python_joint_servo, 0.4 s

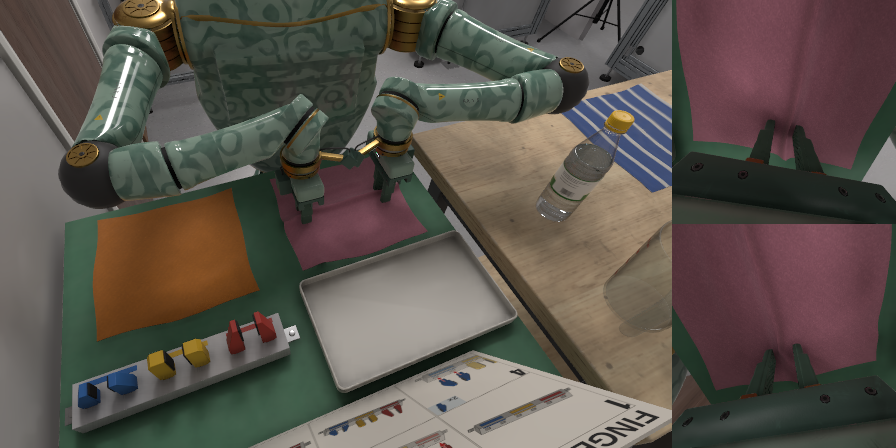R joints 96 17 -88 121 121 -114 44, 363 -18 13, 0 0 -100, 99 14 0, 25. L joints 99 45 -92 142 118 -108 49, 339 152 13, 0 0 -100, -99 -14 0, 26. Torso joints 221. Base. Camera 835 -77 595, -59 16 -80, 21 98 4
right.servo_j([1.670, 0.292, -1.544, 2.120, 2.112, -1.993, 0.764])
right.gripper.move(0.025)
left.servo_j([1.727, 0.784, -1.611, 2.470, 2.065, -1.889, 0.860])
left.gripper.move(0.026)
torso.move(0.221)
base.move(0.000, 0.000, 0.000)

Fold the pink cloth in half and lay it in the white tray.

right.servo_j([1.668, 0.286, -1.550, 2.111, 2.109, -1.997, 0.757])
right.gripper.move(0.010)
left.servo_j([1.718, 0.785, -1.616, 2.464, 2.051, -1.884, 0.868])
left.gripper.move(0.009)
